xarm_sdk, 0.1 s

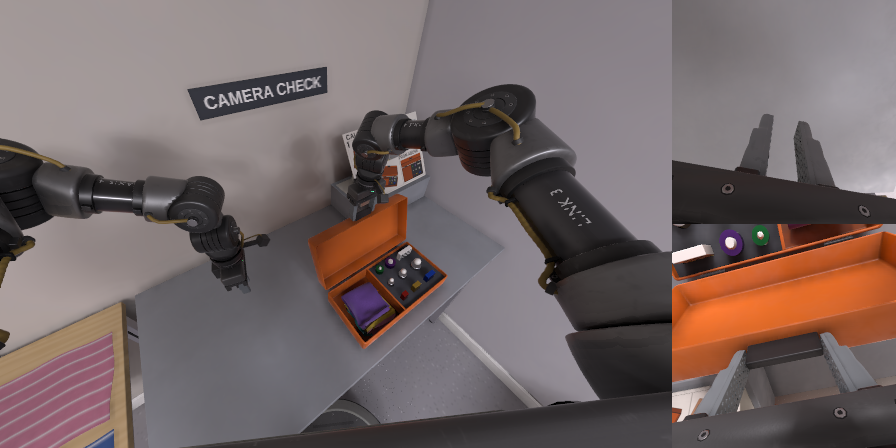R 664 -141 274, 7 4 -100, -51 86 0, 70. L 458 214 222, 0 0 -100, -96 -27 0, 22. Base. Head -5 46. Camera 132 -7 779, 69 -6 -72, -9 -100 0
right.set_servo_cartesian([663.9, -140.6, 273.7, -179.8, 4.3, -149.6])
right.set_gripper_position(541)
left.set_servo_cartesian([458.2, 213.5, 222.5, 179.7, -0.2, -74.6])
left.set_gripper_position(174)
base.move(0.0, 0.0, 0.0)
head.move(-5.0, 46.1)

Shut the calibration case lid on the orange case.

right.set_servo_cartesian([649.3, -147.5, 278.5, -180.1, 5.6, -149.7])
right.set_gripper_position(518)
left.set_servo_cartesian([457.5, 213.7, 222.7, 179.8, -0.2, -74.6])
